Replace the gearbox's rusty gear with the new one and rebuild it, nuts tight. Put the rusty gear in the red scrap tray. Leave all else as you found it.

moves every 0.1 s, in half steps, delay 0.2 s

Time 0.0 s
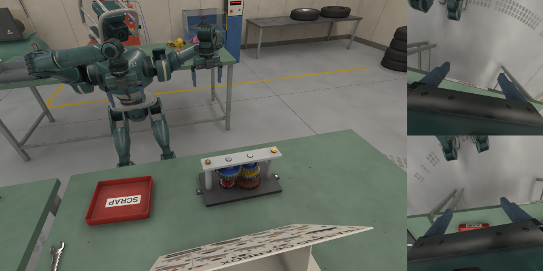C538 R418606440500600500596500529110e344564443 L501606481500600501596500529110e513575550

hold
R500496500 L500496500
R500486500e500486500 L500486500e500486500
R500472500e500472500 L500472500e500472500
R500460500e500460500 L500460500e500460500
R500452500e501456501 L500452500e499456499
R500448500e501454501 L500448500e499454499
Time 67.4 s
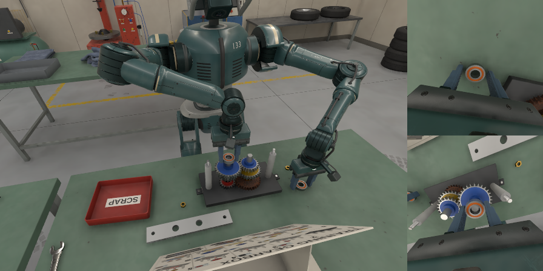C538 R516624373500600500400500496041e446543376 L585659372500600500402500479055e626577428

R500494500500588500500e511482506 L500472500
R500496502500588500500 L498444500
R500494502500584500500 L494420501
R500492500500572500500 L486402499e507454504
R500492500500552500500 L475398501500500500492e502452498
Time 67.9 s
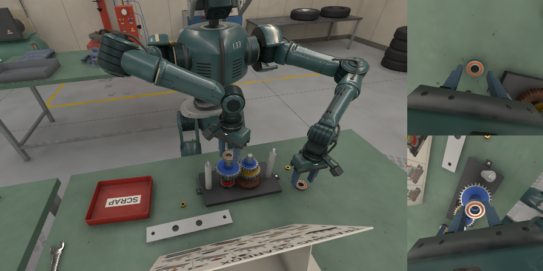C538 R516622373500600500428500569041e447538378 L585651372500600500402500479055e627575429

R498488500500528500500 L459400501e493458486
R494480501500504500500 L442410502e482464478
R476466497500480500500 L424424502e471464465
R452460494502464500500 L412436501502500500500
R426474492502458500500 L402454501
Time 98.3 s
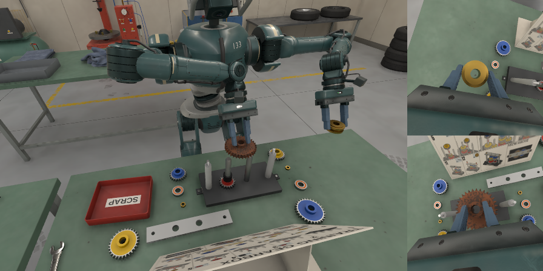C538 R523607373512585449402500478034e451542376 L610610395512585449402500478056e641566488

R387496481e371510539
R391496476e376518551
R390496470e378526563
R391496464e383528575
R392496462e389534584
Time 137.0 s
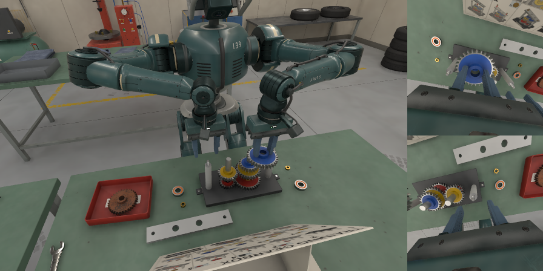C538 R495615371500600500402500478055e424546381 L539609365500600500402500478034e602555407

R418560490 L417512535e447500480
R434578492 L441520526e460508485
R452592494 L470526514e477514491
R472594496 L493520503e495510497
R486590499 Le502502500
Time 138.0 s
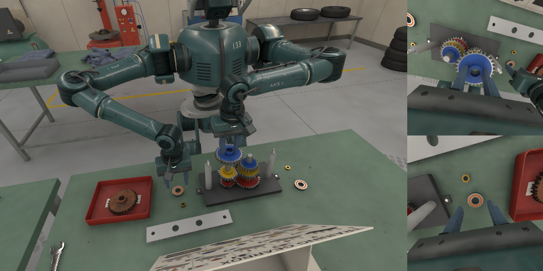C538 R471649368500600500402500478055e406563388 L518615373500600500402500478034e587557401

hold
R500508500 L500502502
R500518500 L500510502500502500500
R500530500 L500514500
R500538500 L500512500
R500534502 L500512502
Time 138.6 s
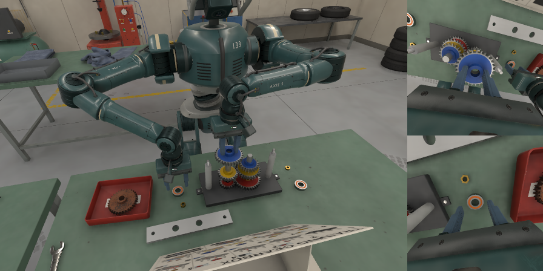C538 R471652368500600500402500478055e406565388 L518616373500600500402500479034e587558401

R500524502500500500460 L500516502
R500512500500500500460 L500524500
R500504500500500500460 L500534500
R500500500500500500460 L500538500
L500534500
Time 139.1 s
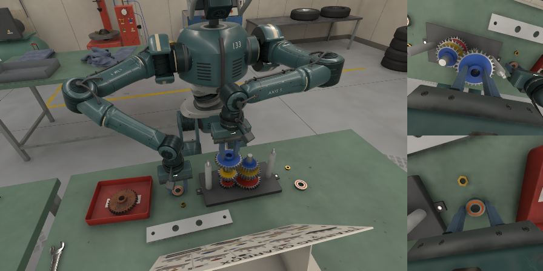C538 R471659368500600500402500478041e408568387 L518622373500600500402500479034e587561401

L500526500
L500518500
L500508500
hold
hold
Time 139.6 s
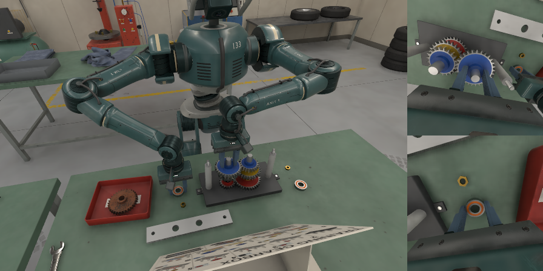C538 R471659368500600500402500478040e408568387 L518631373500600500402500479034e586566400

L500496502
L500500502500500500513
hold
L500500500
hold
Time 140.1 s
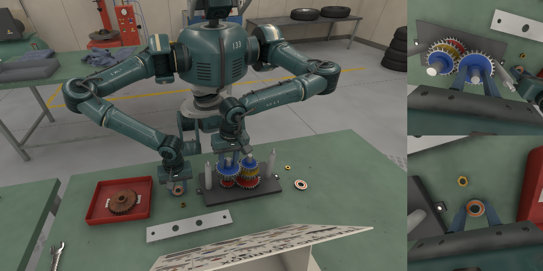C538 R471659368500600500402500478040e408568387 L518631373500600500402500479044e586566400

R500498500
R500488500
R500472500 L500498500
R500446500e495492505 L500488500e502486500
R504422499e487462512 L500472500
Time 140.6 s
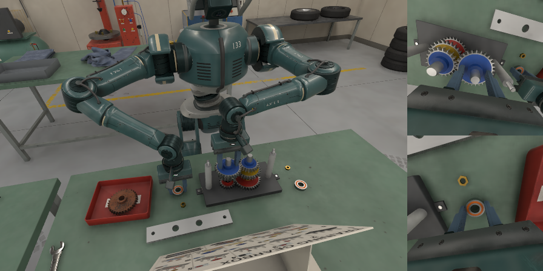C538 R471657368500600500402500478040e408568387 L518631373500600500402500479047e586566400

R510406502e492450508 L502448500
R518396502e494450507 L508428500500500500508
R530400505e506458499 L539436500
R544406506e523460489 L572456499
R562414506e542458478 L595476496
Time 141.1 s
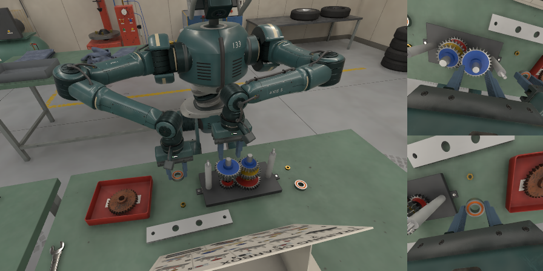C538 R474635368500600500402500478040e405559389 L519619373500600500402500480052e587560401

R576424509e555458471 L605490497
R588442511e573466465 L607500497500500500500
R596456511e582470465 L607502497
R602472512e594476465 L609506497
R604484513 L607510497
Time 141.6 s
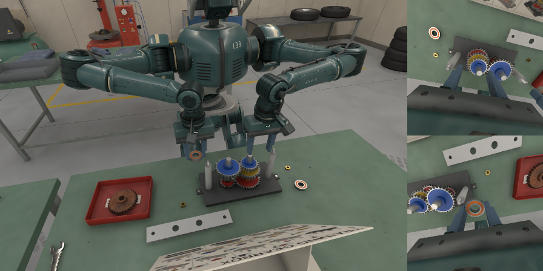C538 R495614371499600500402499478040e422547382 L547615373500600500402500479055e610558413

R594504512 L603520498
R577520511 L600534500
R544528506 L591550497
R516526501 L579566497498498500500
R502518500 L562582499e523528528
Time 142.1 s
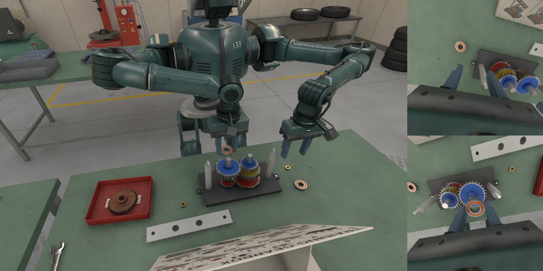C538 R516615374499600500402499478040e441546376 L572621373500600500402500479055e623561424

L545592500
L529592498
L516584500
L506560499
L502538500
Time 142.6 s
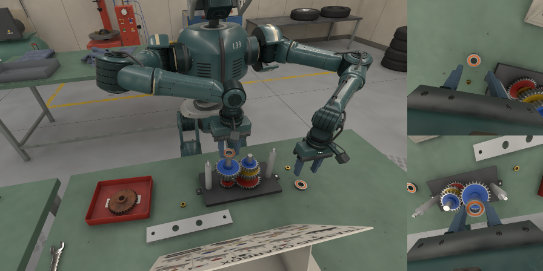C538 R516618374500600500402500478040e443548375 L585643372500600500402500479055e628570431

L500518500
hold
hold
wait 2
R500504498 L500508500
R500510498 L500518500
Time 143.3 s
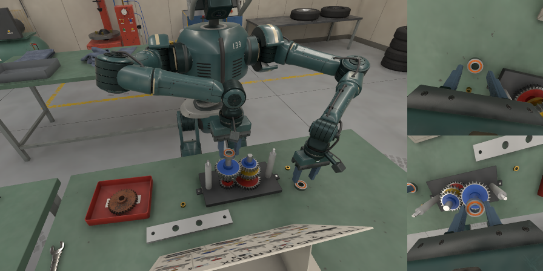C538 R516618374500600500402500478040e443548375 L585650373500600500402500479055e628574430

R500516498 L500530500
R500516498 L500538498
R500516500 L500534500
R500514500 L500524500500500500460
R500514500 L500512500500500500460
